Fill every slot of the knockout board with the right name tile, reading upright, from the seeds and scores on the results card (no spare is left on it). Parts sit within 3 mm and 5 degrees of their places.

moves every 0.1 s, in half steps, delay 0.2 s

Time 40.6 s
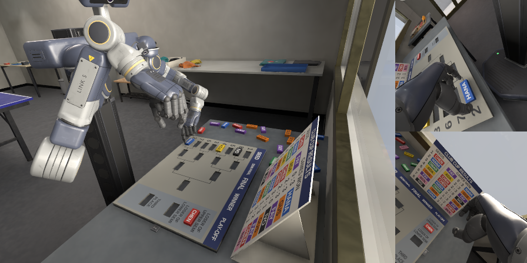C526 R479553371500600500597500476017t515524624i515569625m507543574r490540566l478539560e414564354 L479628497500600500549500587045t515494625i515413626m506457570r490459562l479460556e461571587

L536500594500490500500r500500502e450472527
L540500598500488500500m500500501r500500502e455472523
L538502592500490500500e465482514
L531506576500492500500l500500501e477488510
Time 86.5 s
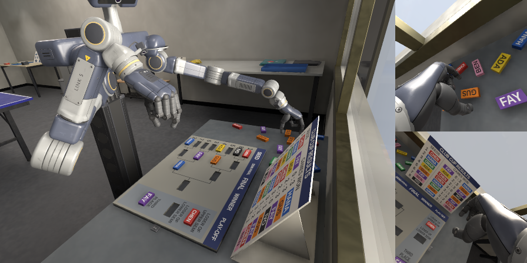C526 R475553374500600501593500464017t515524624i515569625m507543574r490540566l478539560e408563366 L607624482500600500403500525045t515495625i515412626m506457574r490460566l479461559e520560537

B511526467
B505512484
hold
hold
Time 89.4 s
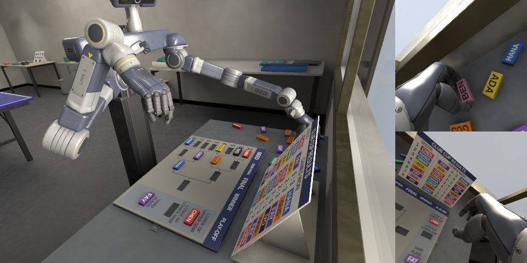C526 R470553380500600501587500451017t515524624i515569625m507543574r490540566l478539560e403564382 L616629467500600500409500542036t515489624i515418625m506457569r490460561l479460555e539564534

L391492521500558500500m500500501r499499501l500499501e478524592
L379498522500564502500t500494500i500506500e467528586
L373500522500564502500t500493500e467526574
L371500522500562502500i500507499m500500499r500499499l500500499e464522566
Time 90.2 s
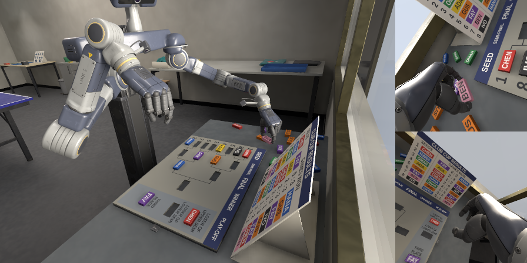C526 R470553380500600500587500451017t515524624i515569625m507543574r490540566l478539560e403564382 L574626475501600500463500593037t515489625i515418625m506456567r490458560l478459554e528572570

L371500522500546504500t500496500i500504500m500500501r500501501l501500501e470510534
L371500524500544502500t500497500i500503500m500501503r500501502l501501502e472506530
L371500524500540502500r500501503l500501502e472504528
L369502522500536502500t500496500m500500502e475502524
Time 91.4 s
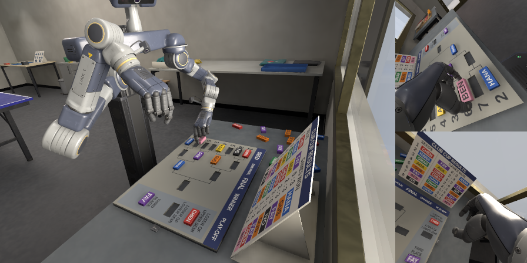C526 R470553380500600500587500451017t515524624i515569625m507543574r490540566l478539560e403564381 L493628490500600500547500588037t515489625i515418625m506456567r490458559l479459554e511577588

L492508503500502500500t500496500m500500501r500500501l501501501
Lt500497500i500504500m500500503r500501502l501501502
Lr500501502
Lt500496500
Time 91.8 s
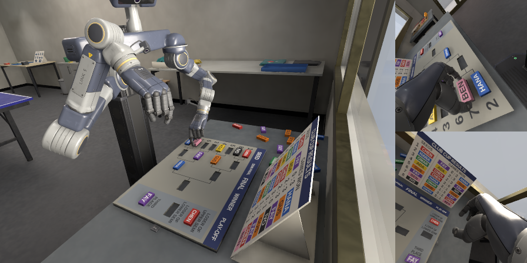C526 R470553380500600500587500451017t515524624i515569625m507543574r490540566l478539560e403564381 L488631490500600500549500587037t515489625i515418625m506456566r490458559l478459553e509578589

Lt500494500i501506500
L498502502m500500499
L498506502500502500500t500495500i500504500r500500499
L500508502t500499500i500501500m500500499r500500499
L500506500t500501500i500499500m500500501r500500501
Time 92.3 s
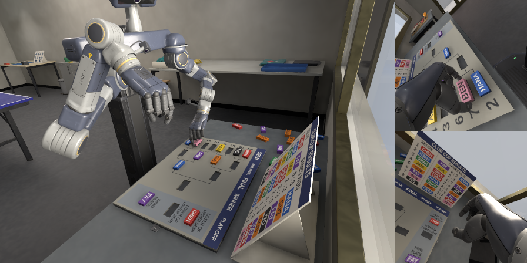C526 R470553380500600500587500451017t515524624i515569625m507543574r490540566l478539560e403564381 L488631490500600500549500587037t515489625i515418625m506456568r490459561l479460555e510578588

Lt500503500i500498500r500500501
L498500502t500504500i500497500
L498500502t500503500
Lt500501500i500498500m500500502r500500502l500500502
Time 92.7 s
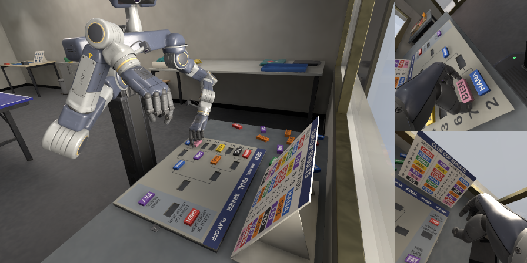C526 R471553380500600500587500451017t515524624i515569625m507543574r490540566l478539560e403564381 L488633490500600500550500587040t515491625i515417625m506456568r490459561l479460555e510578588

L500498502m500500504
L500484502i500499500m500500504r500500502
L502470502t500497500i500504500m500500503r500501503l500501503
L517472509500502500500t500490500i500511500m500500502
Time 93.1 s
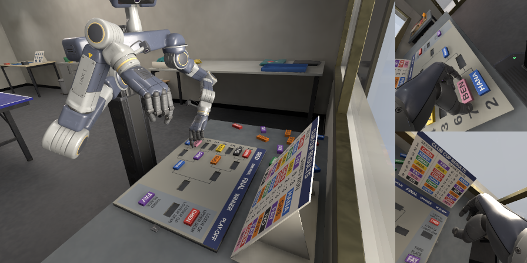C526 R470553380500600500587500451017t515524624i515569625m507543574r490540566l478539560e403564381 L488632490500600500550500587043t515493625i515414625m506456571r490459563l479460557e510578588

L535480518500506500500t500490500i500512500
L558490528500510500500t500490500i500510500
L575498537500512500500t500492500
L587500546500514500500t501498499i501505499
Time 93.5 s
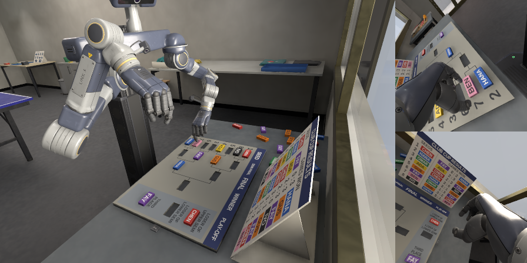C526 R470553380500600500587500451017t515524624i515569625m507543574r490540566l478539560e403564381 L494627493500600500552500585029t515484625i515425626m506456574r490460566l478461560e512575590

L592500556500516500500t500499500i500501500
L592500562500518500500t500498500i500503500
L590500566500518500500t500492499i500508499m500500498r500500499l501499498
L587500573500518500500t500499500i500499500m500500501r500500501l501500500
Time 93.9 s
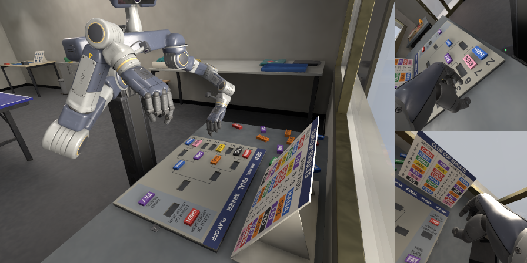C526 R471553380500600500587500451017t515524624i515569625m507543574r490540566l478539560e403564381 L514627504500600500562500579022t515480624i515429625m506456574r490460566l478461560e512567595

L581500577500516500500t500501500m500500501r500500501
L577500581500516500500l500500501e508478503
L571500582500518498500e514476501
L561504574502516498500e512482499
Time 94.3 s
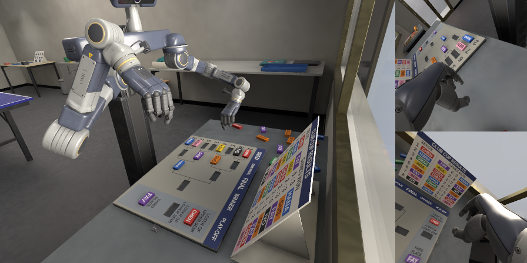C526 R471553380500600500587500451017t515524624i515569625m507543574r490540566l478539560e403564381 L533627520499600500571501570019t515477624i515429625m506456574r490460566l479461559e511564597

L548508565502512500500e512490495
L533512550502508500500e510494495
L520512533500506498500e506500496
L509508515e506500496
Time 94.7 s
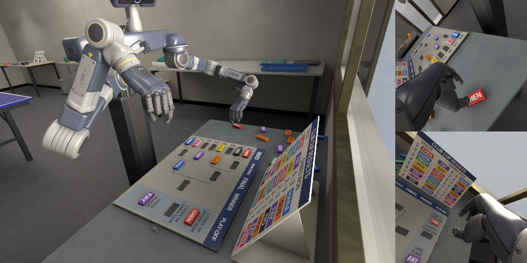C526 R471553380500600500587500451017t515524624i515569625m507543574r490540566l478539560e403563381 L546628535499600500578501562020t515478624i515429625m506456575r490460566l479461560e514560597

hold
L498500500502500500500
L498498500
L498500500
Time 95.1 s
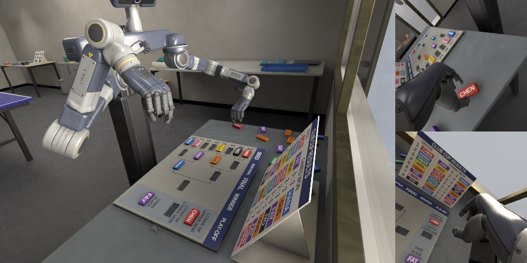C526 R471553380500600500587500451017t515524624i515569625m507543574r490540566l478539560e403564381 L548630538500600499579500561020t515478624i515429625m506456575r490460566l479461560e514560597

L498514500
L498528498t500499500
L500526498t500495499i500505499m500500499r500500499
L500516500t500496500i500503500m500500499r499500500
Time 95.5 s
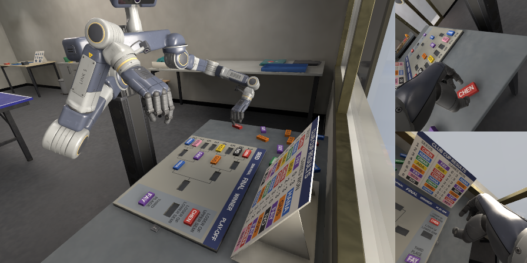C526 R471553380500600500587500451017t515524624i515569625m507543574r490540566l478539560e403564381 L548632538500600500579500561020t515478624i515429625m506456575r490460566l479461560e514560596

L498508500t500496500i500504500m500501500
Li500503500m500500501
Lt500501500i500501500
Lt500495499i500505499m500500499r500500499l500500499
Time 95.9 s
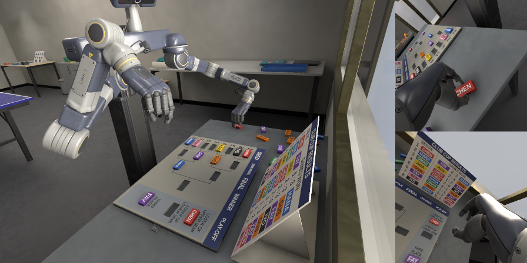C526 R471553380500600500587500451017t515524624i515569625m507543574r490540566l478539560e403564381 L548635538500600500579500561013t515473624i515432625m506457574r490460566l479461560e515563595

Lt501490498i501510498m500500497r501500497l500500497
L498496502t501486496i502513496l501500497
L498480502t501488497m500500497r500500497
L498464498500498500500t501487497i502513497m500500497r500500497l501499498
L495462482500490500500i501513497m500500497r500500497l500500498
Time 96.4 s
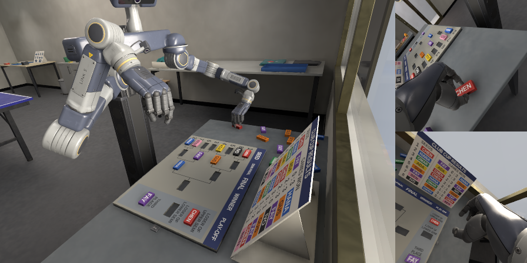C526 R471553380500600500587500451017t515524624i515569625m507543574r490540566l478539560e403564381 L548635538500600500579500561010t515471624i516435625m506457572r490460563l479461557e514562595

L492470462500478500500m500500497r500500497l500500498e498492504
L488480441500466500500m500500497r500500497l500500498e496500502
L483488423500456500500t501489497i502511497m500500497l500499498e494512500
L480494407500446500500t501490497i502510497m500500497r500499498l500499498e492520499
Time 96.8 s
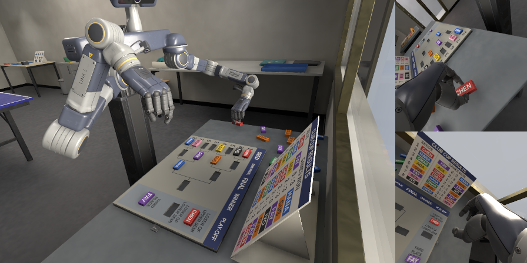C526 R471553380500600500587500451017t515524624i515569625m507543574r490540566l478539560e403563382 L547627532500600501571500570010t515471624i515435625m507457568r490460560l479460554e514560597

L479498399500440500500t500491498i501509498m500500497l500499498e496518494
L479498395500438500500t501492498i501508498m500499498r499499499e505514488
L479500393500438498500t501491498i501509498r499499499l500499499e517510481
L477500393498438498500m500499499e524514472
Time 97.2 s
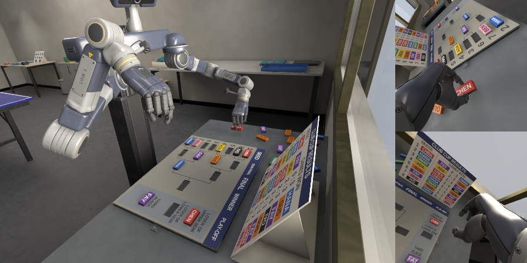C526 R471553380500600500587500451017t515524624i515569625m507543574r490540566l478539560e403563381 L544626514499600501542499591010t515471624i516435625m507456564r491459558l478459552e513563596

L475498393498438498500t500492498i501509497r500499499e517546457
L477498393498440498500e502586434
L479498393498438498500t500493498i501507498r500498499e500594414
L479500393500436498500t501490498i501509498e505584397
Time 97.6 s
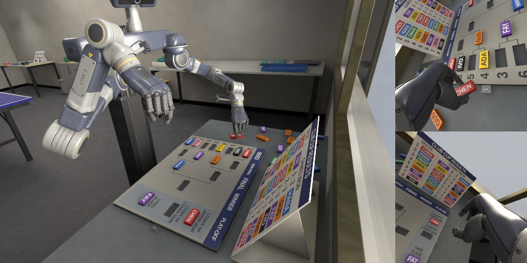C526 R471553380500600500587500451017t515524624i515569625m507543574r490540566l478539560e403564381 L538626487499600501491499600011t515471624i515435625m507455563r490458556l478458551e517568589

L479500395500436498500t502487497i502512497e506574381
L481500397500438498500i502513496e506558369
L482500401500440498500t501488497e507538363
L482504411500446498500t500489497i501512497e508520371
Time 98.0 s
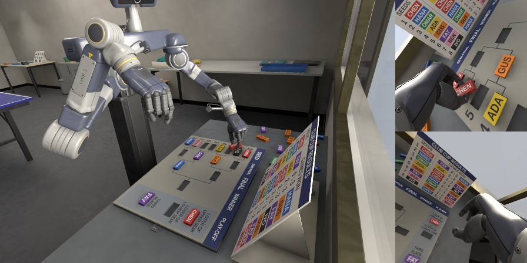C526 R471553380500600500587500451017t515524624i515569625m507543574r490540566l478539560e403563381 L534626464499600500447499585011t515471624i515435625m507455563r490457556l478458551e518587568

L483510423502454498500e505506385
L486512441500464498500i502511497
L489514459500474498500t501490497i502510497
L494514476500484498500t501491498
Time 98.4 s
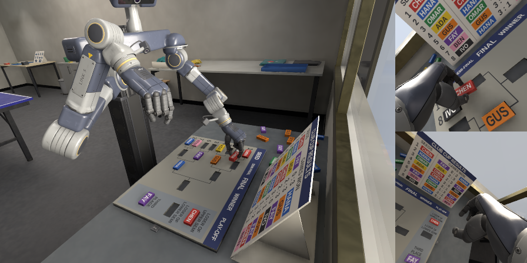C526 R470553380500600500587500451017t515524624i515569625m507543574r490540566l478539560e403564381 L530628445499600500419499559011t515471624i515435625m507455562r490457556l478458551e519592540

L497512488500490498500i501509498
L500508496t501490497i501511497
L498504500498500500500t501489497
hold
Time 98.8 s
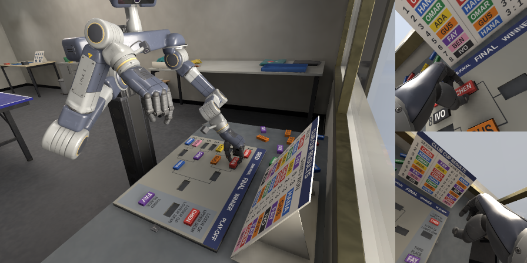C526 R470553380500600500587500451017t515524624i515569625m507543574r490540566l478539560e403563382 L529630440500600500413500549011t515471624i515435625m507455562r490457556l478458551e518592530

hold
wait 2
L500502504
L500506504t500493498i501508498
L500506502t500498500i500503500
